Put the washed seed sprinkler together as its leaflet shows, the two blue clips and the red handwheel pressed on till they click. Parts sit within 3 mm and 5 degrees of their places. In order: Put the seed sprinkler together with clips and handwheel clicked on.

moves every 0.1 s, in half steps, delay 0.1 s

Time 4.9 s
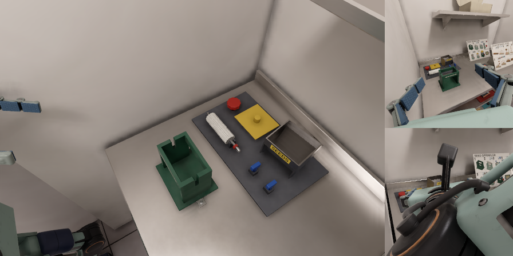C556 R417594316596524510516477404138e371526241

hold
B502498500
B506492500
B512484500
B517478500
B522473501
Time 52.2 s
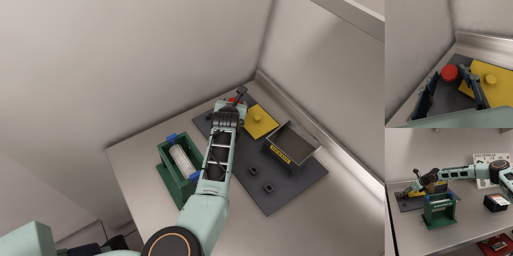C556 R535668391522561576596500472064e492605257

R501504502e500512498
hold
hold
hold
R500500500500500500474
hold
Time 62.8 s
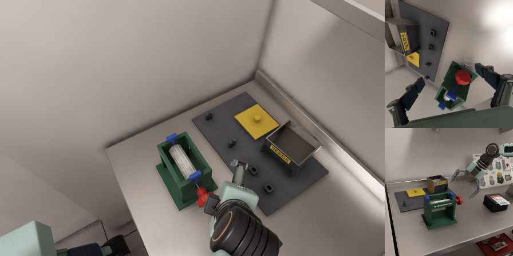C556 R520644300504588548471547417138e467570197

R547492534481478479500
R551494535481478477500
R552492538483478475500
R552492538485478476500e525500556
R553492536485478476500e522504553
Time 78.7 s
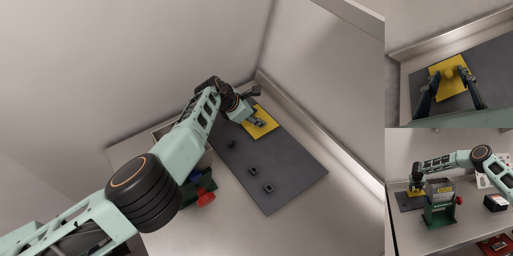C556 R554668376562574525537500407052e480588280

R500500500500500500460
hold
hold
hold
hold
hold
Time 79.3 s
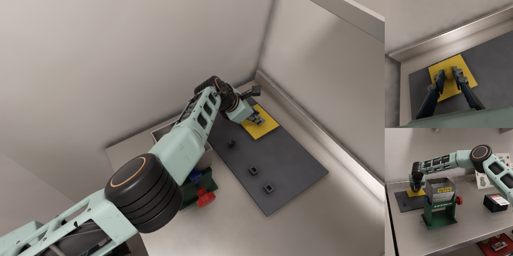C556 R554668376562574525537500407023e480588280

hold
hold
R499474498e502492490
R493448494
R474426481500502500500
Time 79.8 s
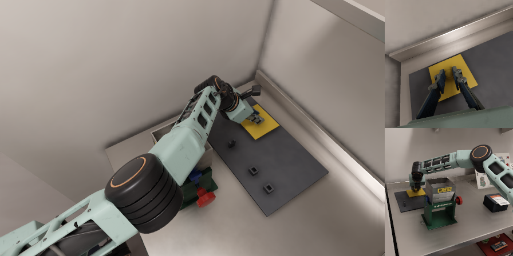C556 R554667376562574525537500407022e480588280

R454418468
R448414462500502500500e481422452
R446416460500502500500e477428451
R446418460e470428453
R446416460500502500500e464430454
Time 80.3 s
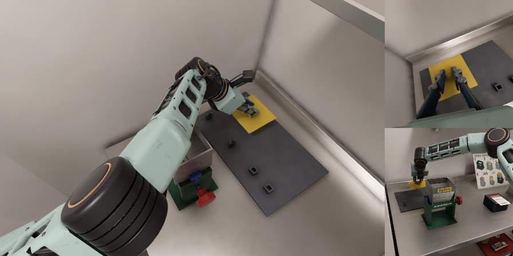C556 R542644367563573525536500407022e476568268

R445416457e460432455
R445420457500502500500e455436456
R441422455e449436454
R438428452498502500500e443440455
R432434448498504500500e436440451
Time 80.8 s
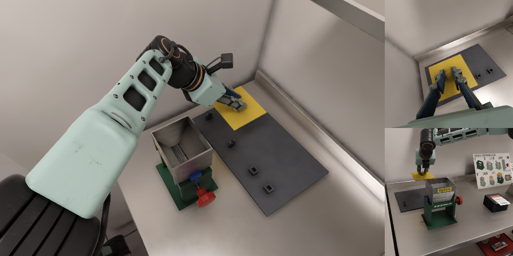C556 R527622355564573524535501406022e464549255

R429440445e430444450
R428446441500502502500
R427454437
R422462433499502504500e418462440
R419472435e449484432
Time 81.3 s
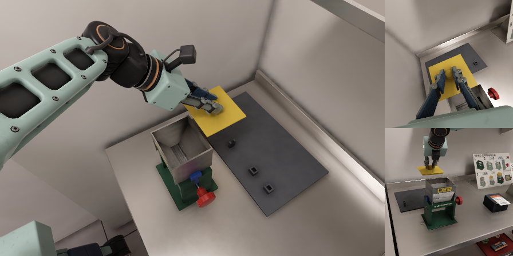C556 R507606340565572524534501406022e442533240

R429490437497502503500e478500433
R438508443497502503500
R461526468
R483536487
R494526499
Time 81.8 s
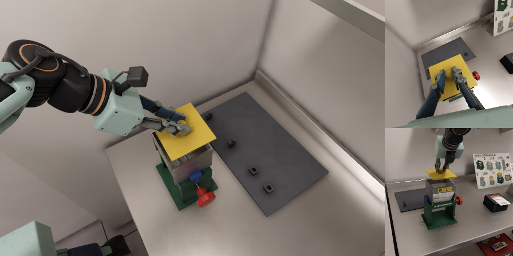C556 R489607324564574522533500405022e434532225

R500510500
hold
hold
hold
hold
R498504500
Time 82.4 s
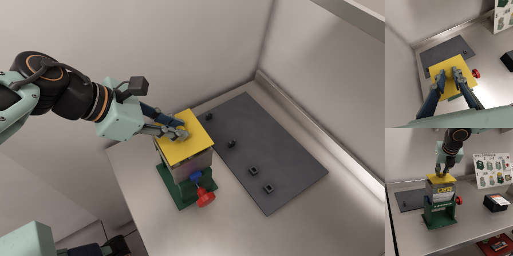C556 R489609324563574522533500405022e434532225

R498508500500498502500
R498510501
R500510500500498502500
R500508500
R500508500
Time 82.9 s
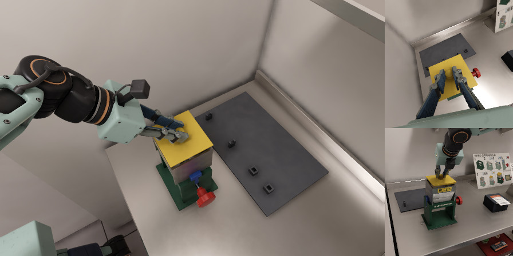C556 R489611325562575522534500406022e435532225

R500510500
R500510500
R500510500
R498510500
R498510500
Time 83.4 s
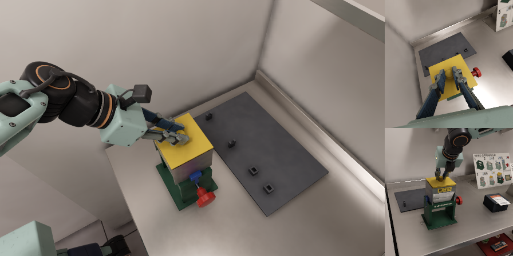C556 R489614325562575522534500406022e435532227

R500510500
R500512500
R502500500500500500500
R500500500
hold
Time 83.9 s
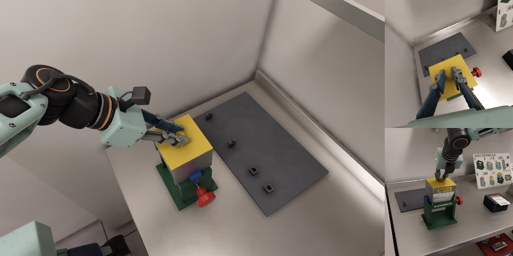C556 R489615325563575522534500406022e434532227

hold
hold
hold
R500500500500500502528
hold
hold
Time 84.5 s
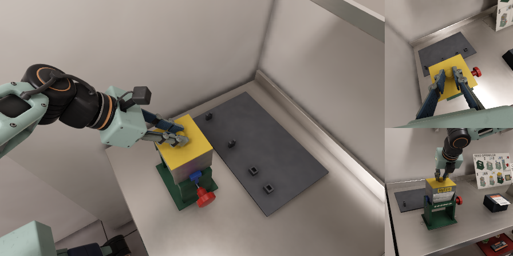C556 R489615324562575522534500406028e434532227

hold
hold
R498488500
R492468498500500500540
R485448494500500500540
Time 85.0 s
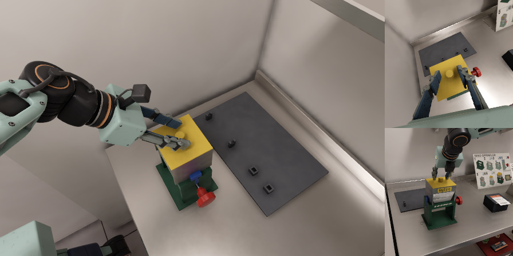C556 R488613325562575522534500406050e435532226

R480434491500500500540
R470426488500500500539
R460424486
R456424485
R458428486
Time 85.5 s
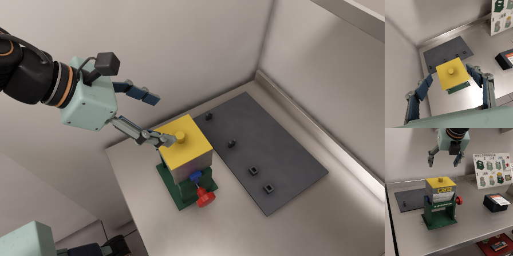C556 R480594321562575523535500406101e437535218

R468444488
R477460492
R488480497
R494494499
Re492496500
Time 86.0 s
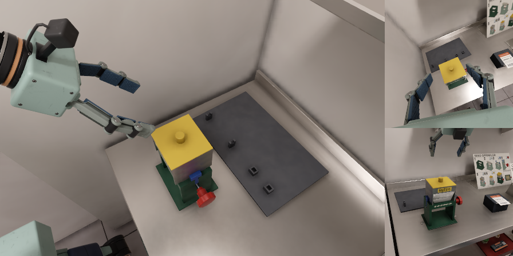C556 R473582319562575523534500406101e437536215

hold
hold
hold
hold
hold
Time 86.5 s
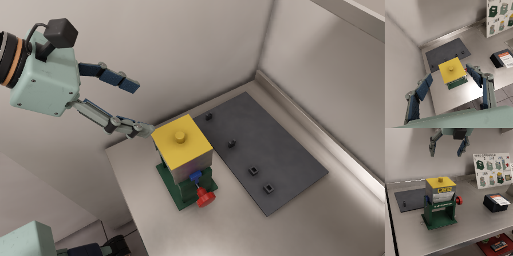C556 R473582319562575522534500406101e436535215

hold
hold
hold
hold
